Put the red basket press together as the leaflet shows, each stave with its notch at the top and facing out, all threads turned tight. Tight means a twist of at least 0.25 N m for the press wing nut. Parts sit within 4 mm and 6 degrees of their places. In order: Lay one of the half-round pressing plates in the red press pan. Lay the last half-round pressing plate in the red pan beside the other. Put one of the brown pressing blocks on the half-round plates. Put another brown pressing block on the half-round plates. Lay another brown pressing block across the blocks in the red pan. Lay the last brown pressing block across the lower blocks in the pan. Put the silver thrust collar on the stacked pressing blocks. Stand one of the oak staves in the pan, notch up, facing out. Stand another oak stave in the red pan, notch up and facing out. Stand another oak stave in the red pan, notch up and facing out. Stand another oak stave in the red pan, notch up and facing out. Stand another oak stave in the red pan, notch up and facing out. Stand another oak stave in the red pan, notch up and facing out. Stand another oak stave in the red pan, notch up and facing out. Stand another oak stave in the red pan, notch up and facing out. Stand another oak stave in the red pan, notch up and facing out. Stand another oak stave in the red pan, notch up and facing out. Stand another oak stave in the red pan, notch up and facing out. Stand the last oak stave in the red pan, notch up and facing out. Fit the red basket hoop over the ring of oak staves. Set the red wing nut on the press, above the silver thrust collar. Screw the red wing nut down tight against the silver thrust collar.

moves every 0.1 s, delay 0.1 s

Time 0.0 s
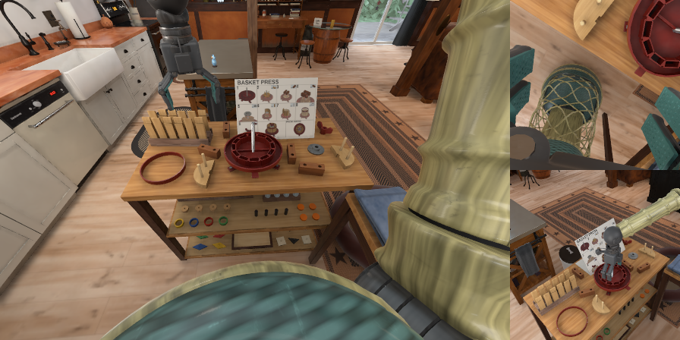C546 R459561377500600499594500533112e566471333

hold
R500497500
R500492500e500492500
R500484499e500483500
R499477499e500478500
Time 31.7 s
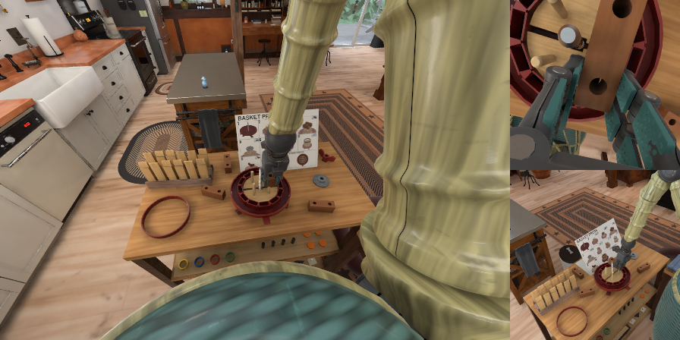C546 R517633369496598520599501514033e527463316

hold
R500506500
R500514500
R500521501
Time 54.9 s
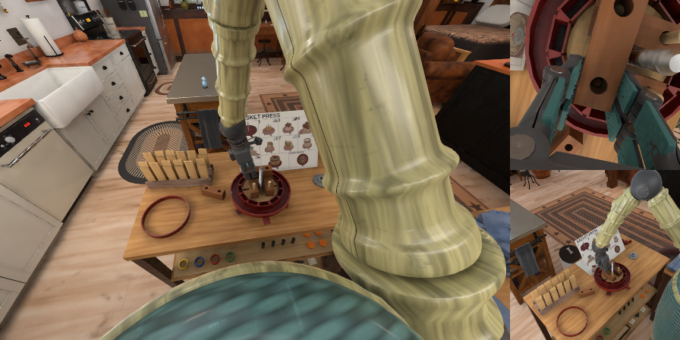C546 R497639384522598503515500401046e502478326

hold
R500496499
R499488499
R496480499500497500500
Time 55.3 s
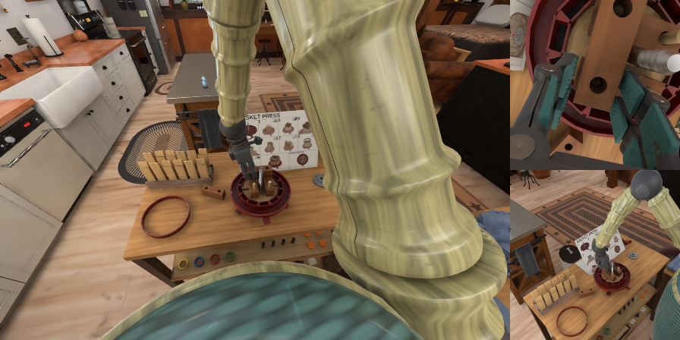C546 R496636384522598503516500401045e503476325

R490474498500492500500
R487476498500483500512
R489486499500471500500e518489493
R491494500500462500500e522491500
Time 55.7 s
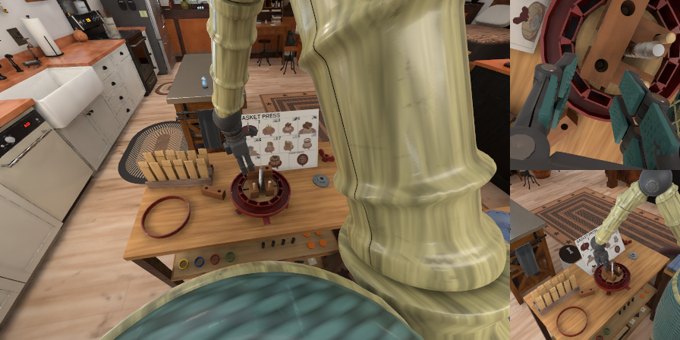C546 R492628384520598509540500409057e508470319

R491497500499460500500e522493503
R490497499499460500500e523494505
R489498498500460500500e525495507
R488499498500460500500e527497509
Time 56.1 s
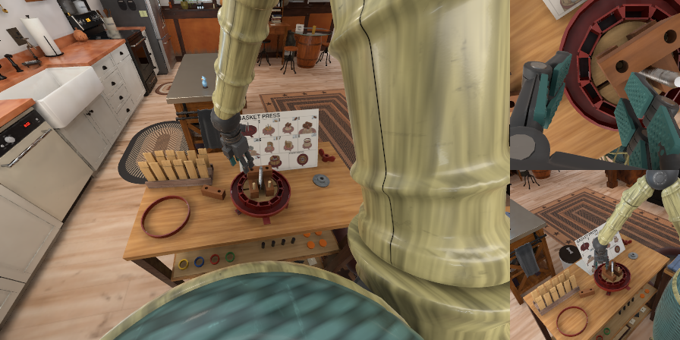C546 R487627383510598519589499455057e518468321

R488500498500460500500e529500513
R487501498500460501500
R487501498499461501500
R487503498499461500500
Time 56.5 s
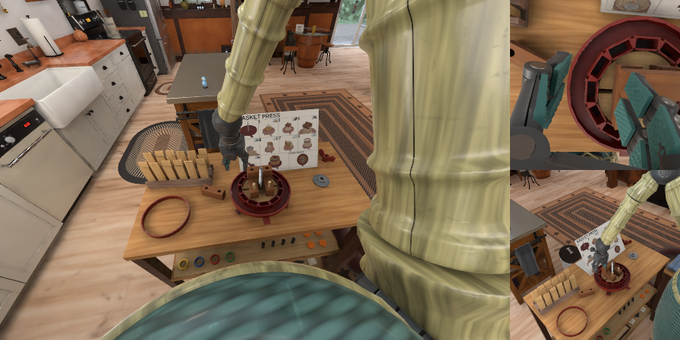C546 R482627382499598521600500507057e532469328

R488504498500460500500e541514529
R488505498500460500500e546520533
R487506498500460500500e548526536
R488508498499460500500
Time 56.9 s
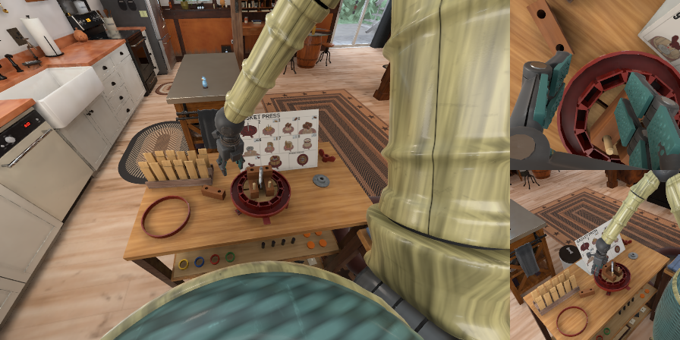C546 R477629382488598517578499563057e551478342

R488509498499461500500
R487513498500465501500
R482521496500472501500e511535530
R478531495500481500500
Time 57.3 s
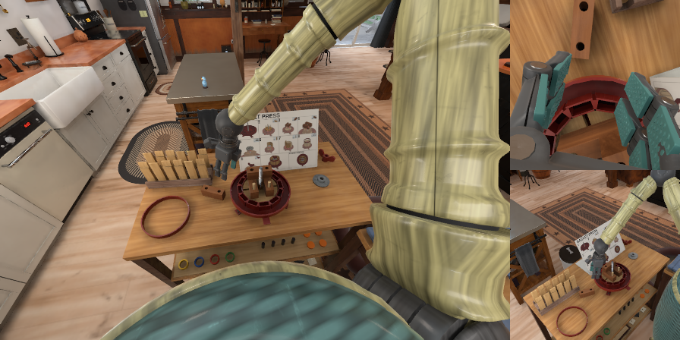C546 R470635380481598508536500593057e562493356

R477542496
R480542496
R486531497500500501500e469514510
R494517499
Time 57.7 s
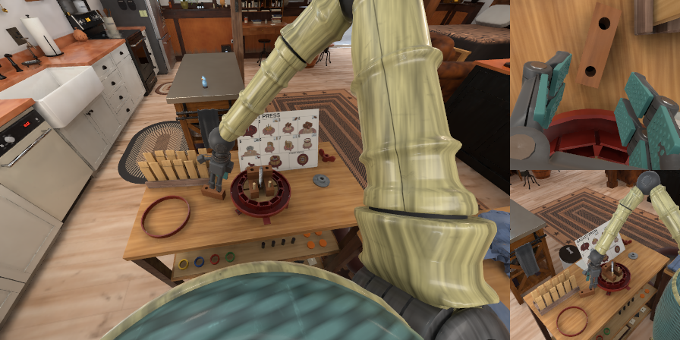C546 R463652379481598506529500596057e548501363

hold
R500501499
hold
hold
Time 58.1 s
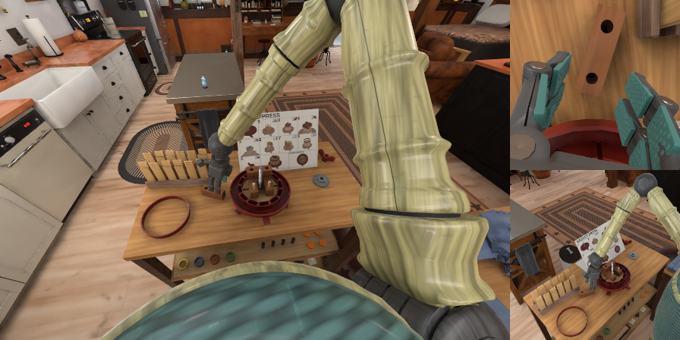C546 R462653379480598506529500596057e546502364

R503510499
R505520498
R503529497
R501531498e472510504
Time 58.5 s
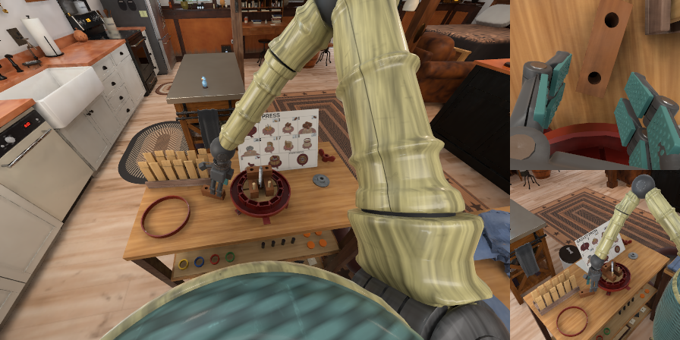C546 R463663378480598506529500596057e539504364

R500524499e478510504
R500513500500501500460
R501505500500501500460
R500502500500500500460
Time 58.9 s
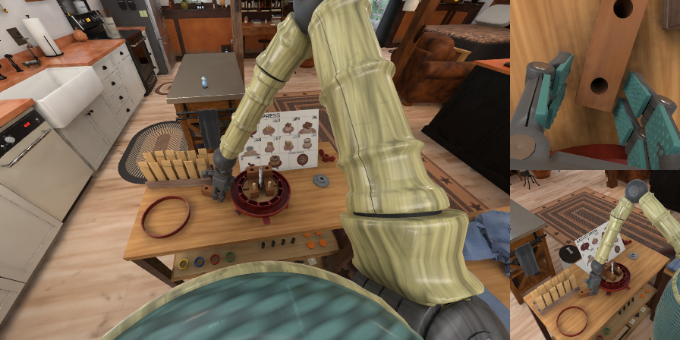C546 R464668378480598506530500595034e533507366

R499500500500500500466
R499499500
R500493500
R500483500
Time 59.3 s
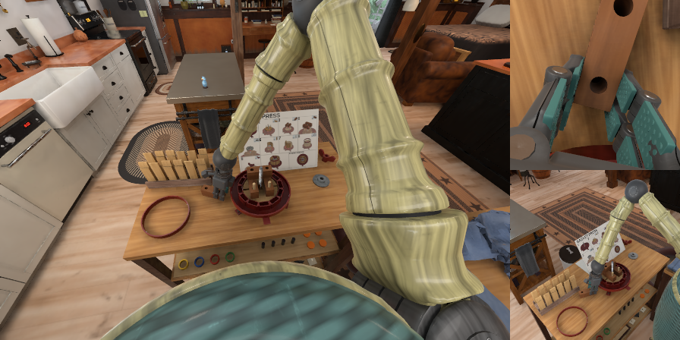C546 R464668378480598506530500595033e534506365

R503467499500499500500
R507454499500497500500e547482492
R515448497500495500500e562484491
R524448496500492500500e571488489
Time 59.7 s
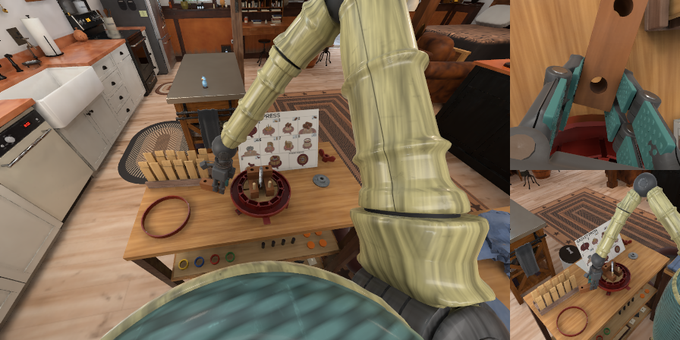C546 R467650378480598506526500597033e552499362

R532451494500491500500e573490486
R537456490499491500500
R543466484499490500500
R549476479500489499500
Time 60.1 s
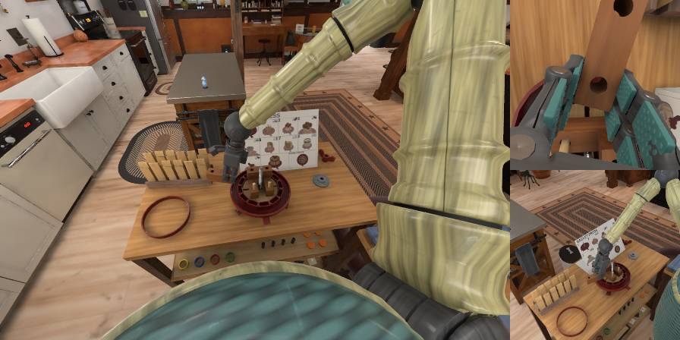C546 R485630372478598502510500600033e583495354

R551486477500489499500e566506477
R552492477499489499500e567513477
R555496479499489499500e567518474
R555498483499489499500e566522472
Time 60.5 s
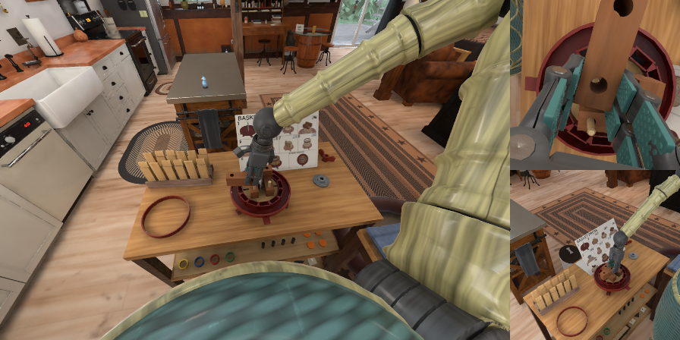C546 R505627363478598499495500600033e612500342

R546502500499491499500e554525479
R533505519500494499500e534524490
R516506525e513515500
R503504520e499506506
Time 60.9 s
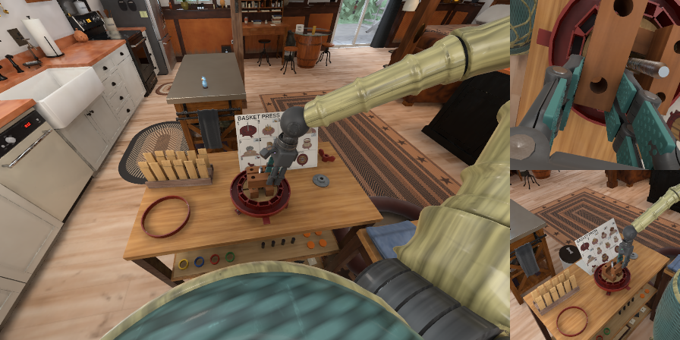C546 R519628368479598497486500599033e629509337

R499502510e495501505
R499500502e498500501
Re500501500
R500499500500500500500
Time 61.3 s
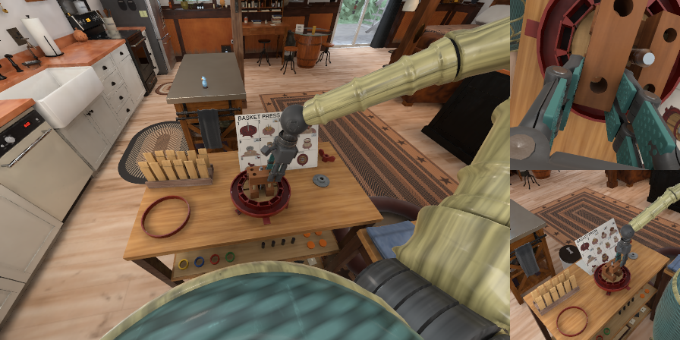C546 R519629371479598497486500599033e628509338

hold
R498502500
R498504500
R498505501
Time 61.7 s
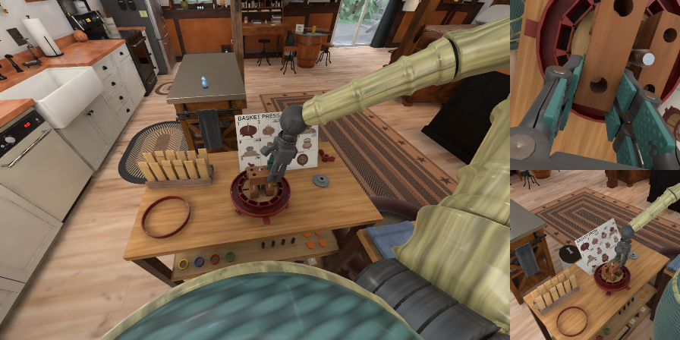C546 R519630371480598497486500599033e627509339

R499504501
R500504500
R500504499
R499505500
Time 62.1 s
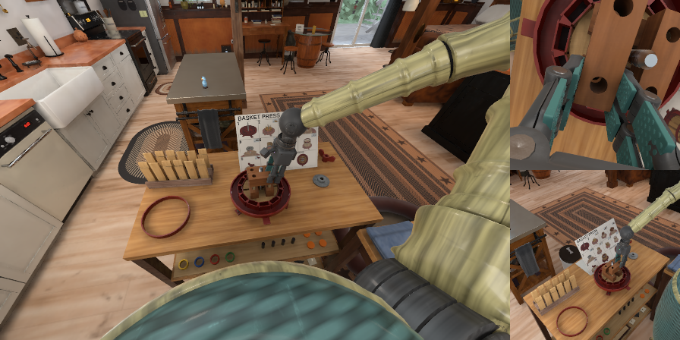C546 R519632371480598497486500599033e626510340

R499505500
R500505500500499500500
R500505499
R500505499
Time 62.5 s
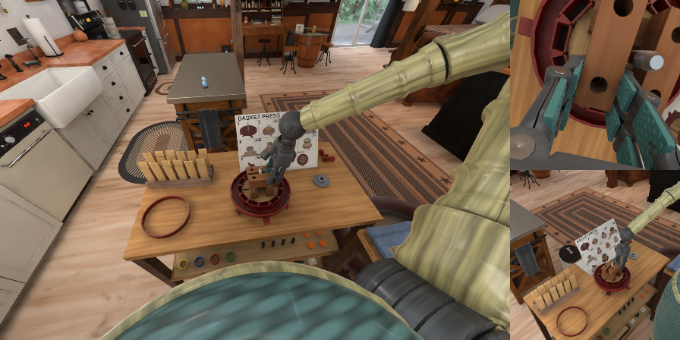C546 R519634371480598497485500599033e625510342

R499505500
R499505500
R500505500
R500505499e502505502
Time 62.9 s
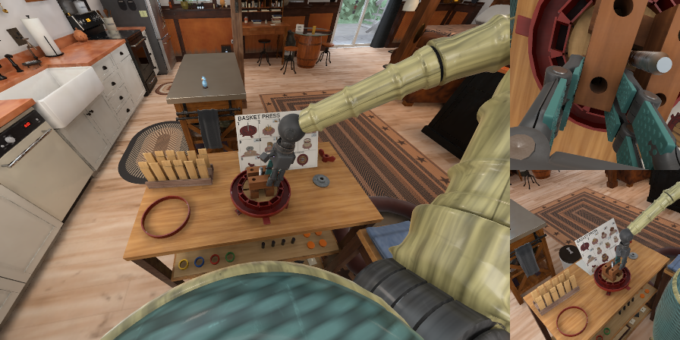C546 R519637371480598497485500599033e624511343

R500505499
R500506500
R499505500
R499505499
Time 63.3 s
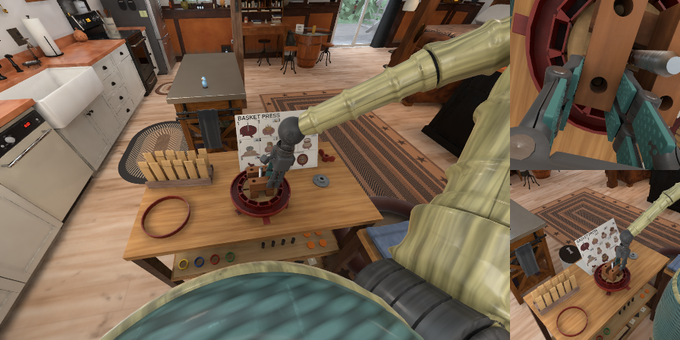C546 R519639371479598496485500599033e624512344

R500506499
R500499500500500500500
hold
hold
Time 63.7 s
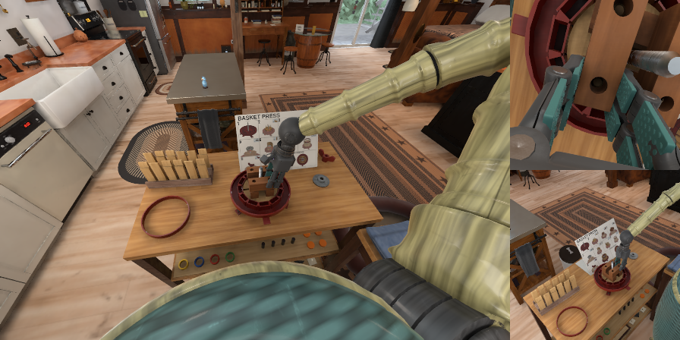C546 R519639371479598496485500599033e624512344

hold
hold
hold
R500500499500500500512
hold
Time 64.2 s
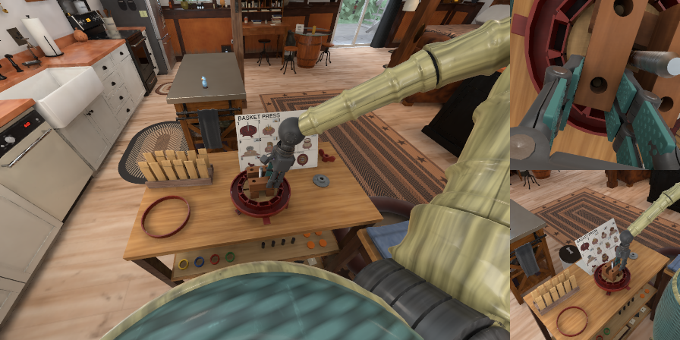C546 R519639371479598497485500599036e624512344

hold
hold
R500497500
R500489500
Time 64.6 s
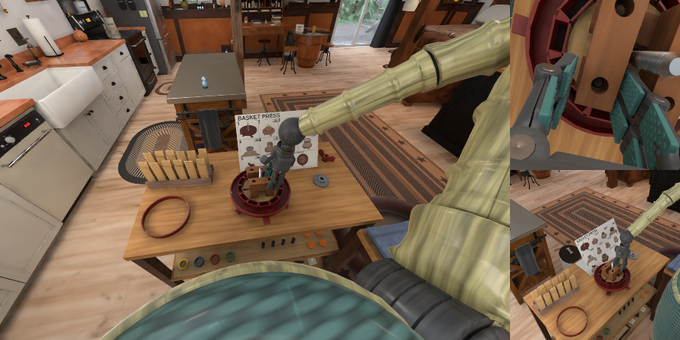C546 R519639371479598497485500599045e624512344

R503479502
R514468507500501499500e522498478
R527468513500503497516e530502473
R542489519501505496500e529508477
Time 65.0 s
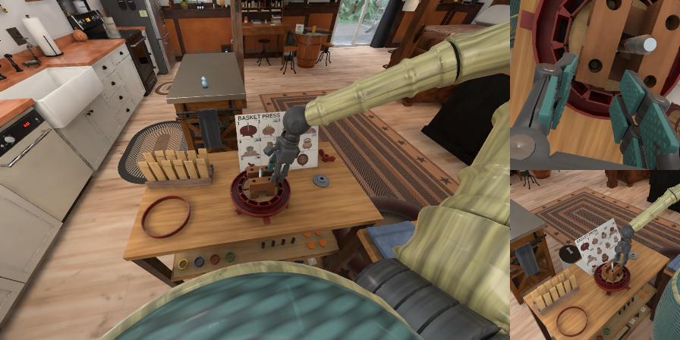C546 R525627374481598497487500599046e633511335

R550512524501506494500e525512484
R553525526500507494500e520516490
R552529526500506494500e517517493
R552530525501506494500e514515495
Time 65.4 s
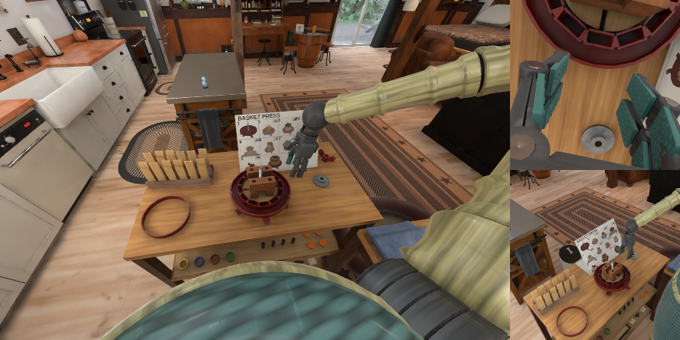C546 R547635384487599499496500600061e643519329

R552530524501506494500e510514497
R551530525500506494500e509513498
R551530525500506494500e508514500
R549528523500505494500e506512501
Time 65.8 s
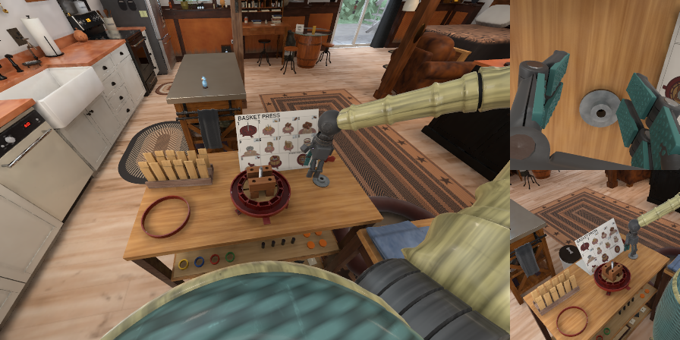C546 R569649395494600499505501600061e648526328

R544524520501505495500e503510502
R531518514501504496500e501507503
R518511509500502497500e499504504
R508505504
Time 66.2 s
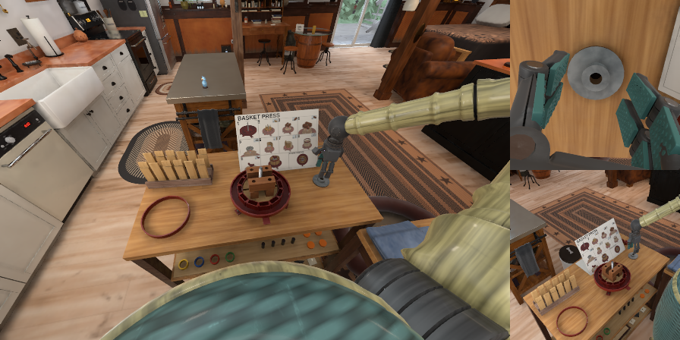C546 R583657402499600499510501599061e649530328

hold
R500499500501500499500
hold
hold
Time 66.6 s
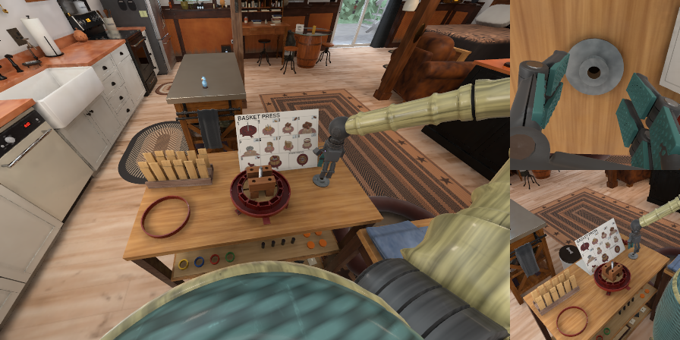C546 R584657402500600500510500599061e649529329

hold
R501509499
R503519499500500501500
R502527499e501515508
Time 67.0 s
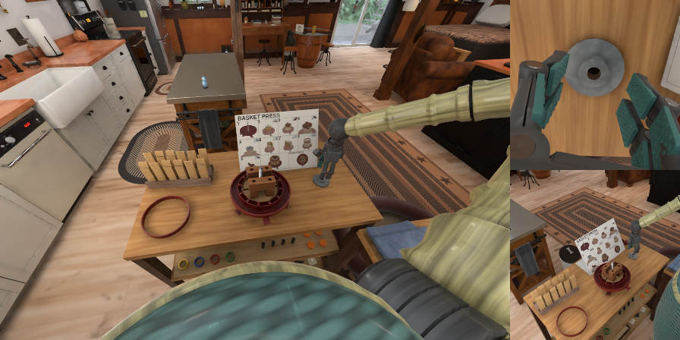C546 R585661402500600500510500599061e649531330

R501529499e499514510
R501523499e496509510
R499513499500500500460e498506506
R499504499500500500460e500503502
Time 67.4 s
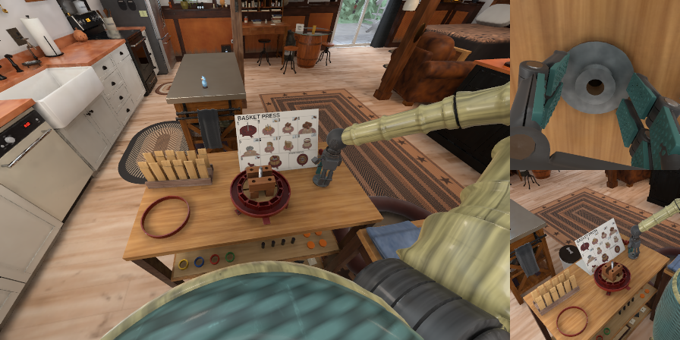C546 R585671401500600499510501599059e648535334

R500501499500500500460
R500500500501500500460
R500499500
R500492500500500500500
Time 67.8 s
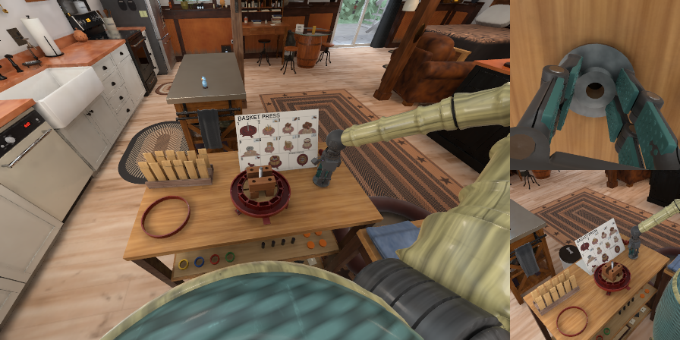C546 R585671401500600499510501599037e648536334

R498482500
R493465498e504487487
R485452494e503481484
R471451489e494475491
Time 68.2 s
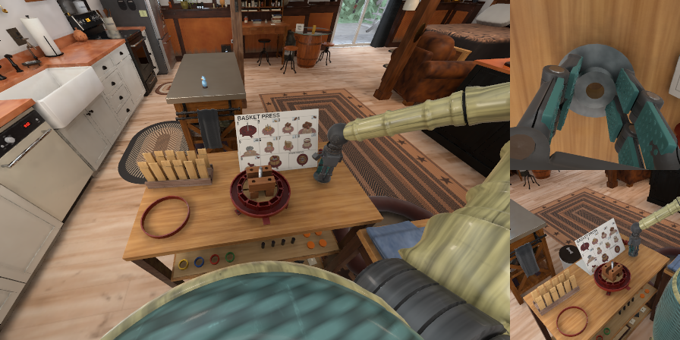C546 R582659401499600500510500599037e649530329

R459456487e485472500
R453459486e481471504
R452459485500501500500e480472504
R453458484e479472503
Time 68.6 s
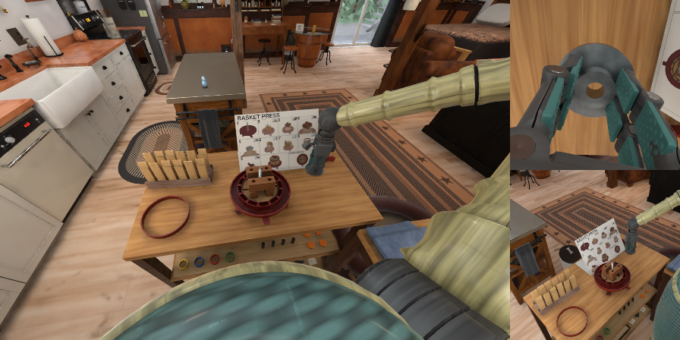C546 R564641395500600500511500599037e642518330

R454459484e478473503
R454460485e476473503
R452460485e474473503
R451460485e471473504
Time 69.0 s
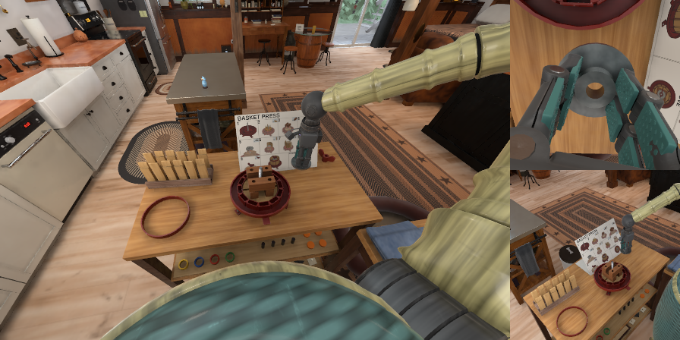C546 R545624389500600500511500599037e631505331

R450463483e468473505
R447471482e463474508
R444482482e458477512
R445496483e454483518
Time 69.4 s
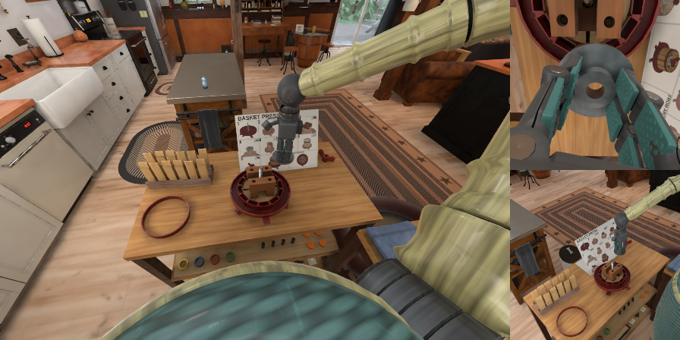C546 R523612382500600500511500599037e615494335

R450508484499501501500e453488520
R466514489e465495517
R482513494500500501500e481501512
R493507497
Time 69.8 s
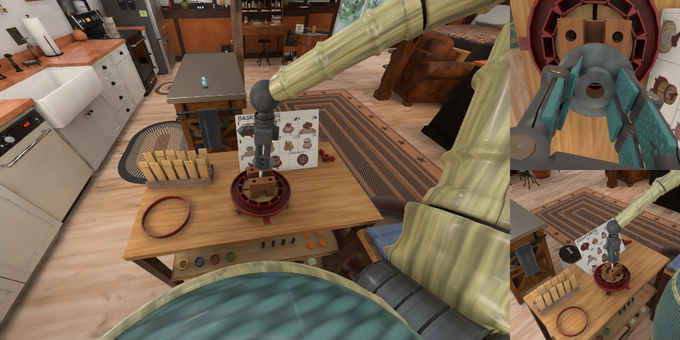C546 R508617378500600500512500599037e600490342

R498502498
hold
hold
hold
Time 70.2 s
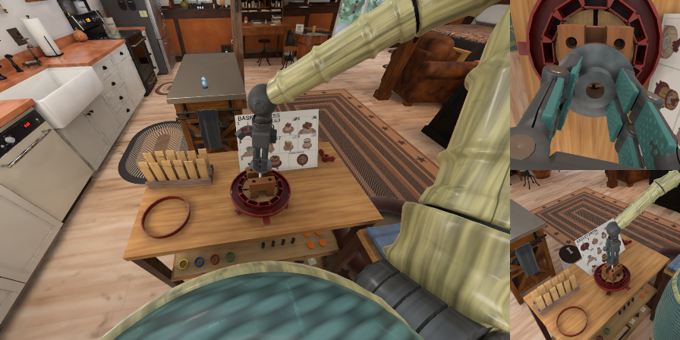C546 R507618377500600500512500599037e600491342

hold
R500500500
R500502500
R499504499500500499500
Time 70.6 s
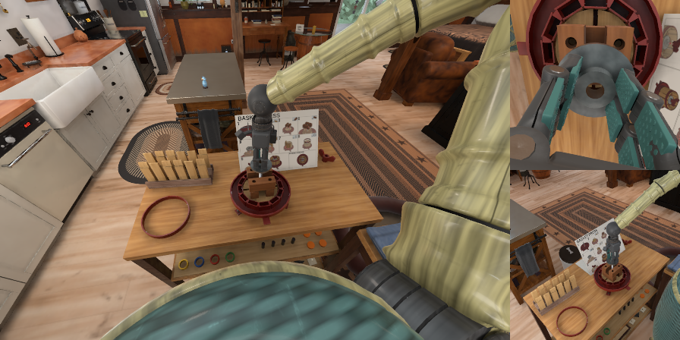C546 R507618377500600500512500599037e599491343

R499504499
R499503499
R500503499
R500504500
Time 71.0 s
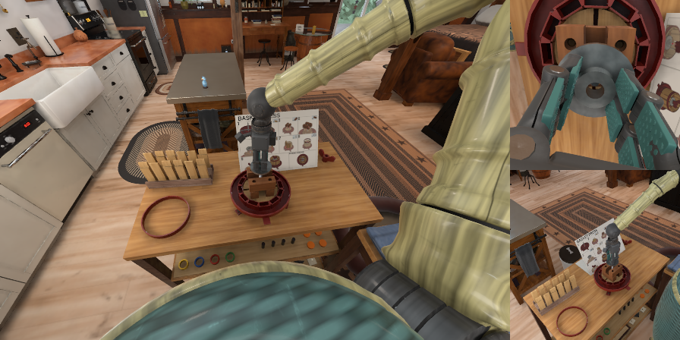C546 R507620377500600500512500599037e597491344

R500505500
R500505499
R500504499
R500504499
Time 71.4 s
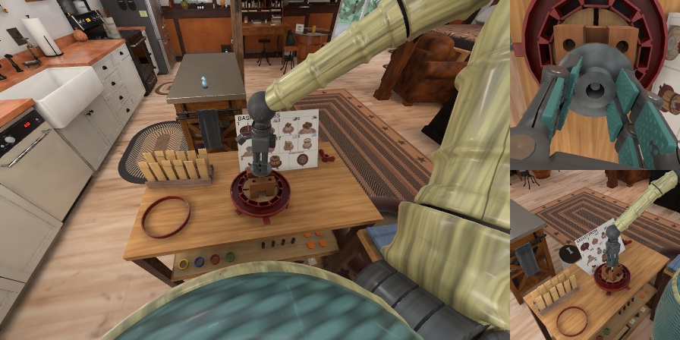C546 R507623377500600500512500599037e596492345

R499504500
R499504500
R500504500
R500504499
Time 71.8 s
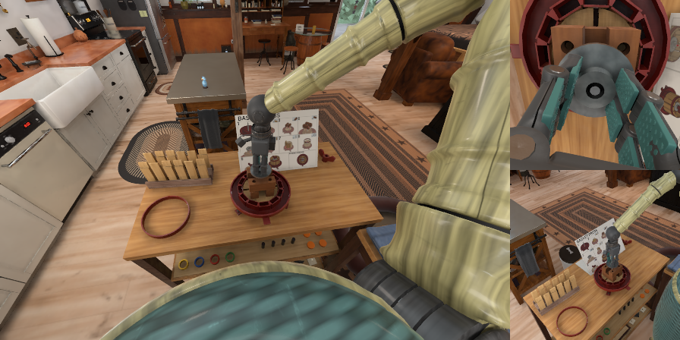C546 R507626377500600500512500599037e595492346

R500504499
R499504500
R499504500500499500500
R499504499e500505504
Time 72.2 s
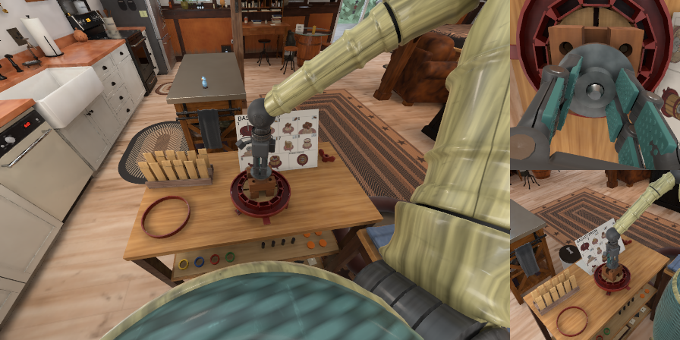C546 R507628377500600500511500599037e594493347

R500504499500500500500e500505504
R500504500e498503503
R499504500
R499504499
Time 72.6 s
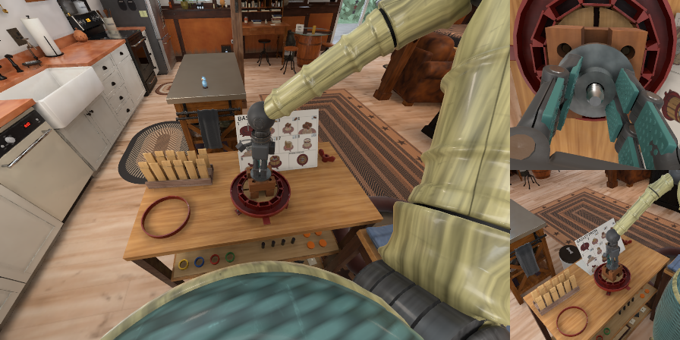C546 R507631377500600499511500599037e593494349

R500504499
R500498499
hold
hold
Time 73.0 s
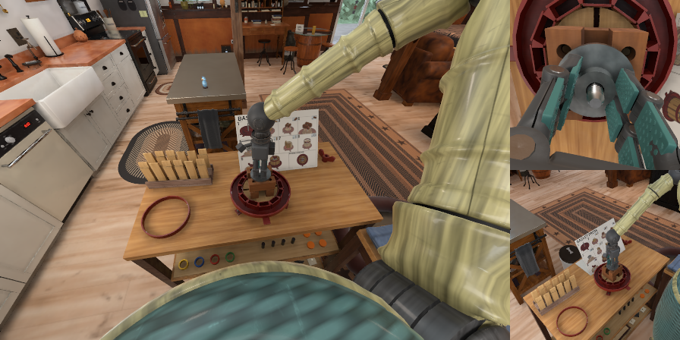C546 R507631377500600500511500599037e593494349

hold
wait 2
R500500500500500500515
hold
hold
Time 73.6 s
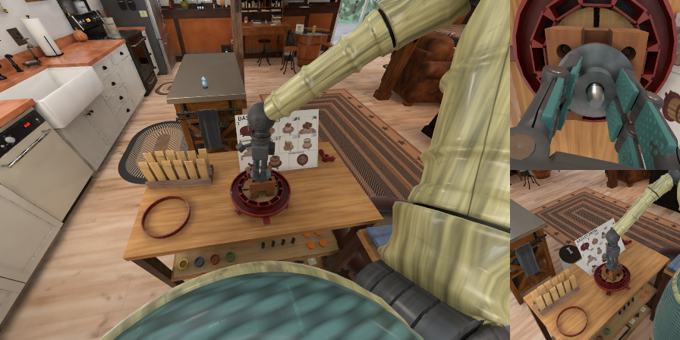C546 R507631377500600499511500599040e593494349

hold
R499495500
R498487500
R488477503500499500500
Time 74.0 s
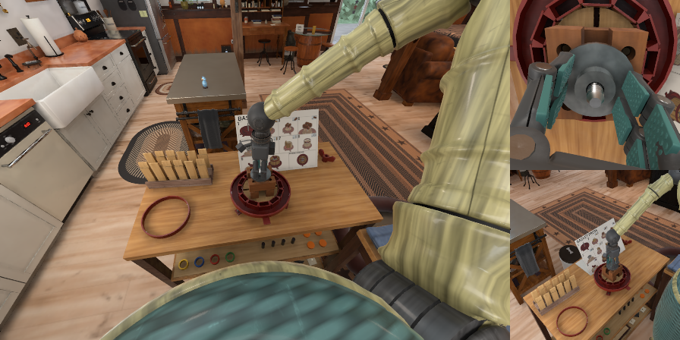C546 R507629377500600499512501599052e594493347

R472468507500498500500e488493498
R457469511500497500500e474494505
R446478514500497500500e461497512
R440489516500496500478e451502518
